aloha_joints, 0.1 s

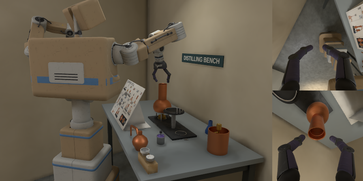R joints 130 52 -122 110 -75 4 72, 436 -391 294, 30 -9 -95, 29 96 0, 71, tips 0 -44 146, 0 43 147. L joints 137 29 -126 97 -75 37 -119, 405 278 352, 0 0 -100, 0 -100 0, 26, tips 0 22 146, 0 -21 147. Torso joints 497. Base. Camera -1004 -580 525, 95 25 -21, 25 -97 -1
[2.387, 0.502, -2.193, 1.698, -1.302, 0.644, -2.070, 0.21, 0.000, 0.022, 0.146, 0.000, -0.021, 0.147, 2.263, 0.900, -2.137, 1.920, -1.316, 0.065, 1.251, 0.56, 0.000, -0.044, 0.146, 0.000, 0.043, 0.147, 0.497, 0.000, 0.000, 0.000]

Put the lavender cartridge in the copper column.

[2.388, 0.502, -2.192, 1.698, -1.302, 0.644, -2.070, 0.21, 0.000, 0.022, 0.146, 0.000, -0.020, 0.147, 2.261, 0.880, -2.125, 1.918, -1.330, 0.109, 1.268, 0.57, 0.000, -0.044, 0.146, 0.000, 0.044, 0.147, 0.497, 0.000, 0.000, 0.000]
